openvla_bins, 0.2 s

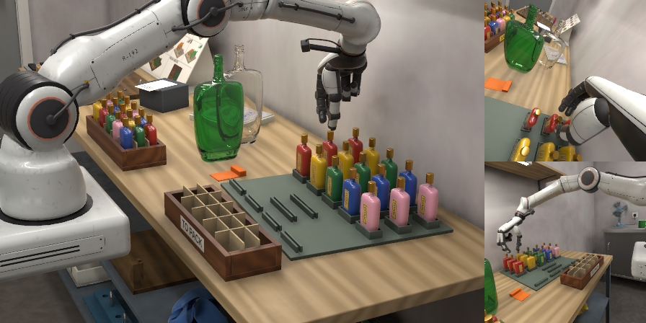R 212 -105 1943, -1 94 34, -11 -34 93, 31, tips 22 38 177, 33 90 178, 9 90 178, -14 57 94, -30 56 85. Base. Camera 742, 0 -94 -35

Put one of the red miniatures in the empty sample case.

132 128 133 128 128 129 50 128 127 127 128 125 127 128 125 127 128 129 126 128 128 126 128 128 128
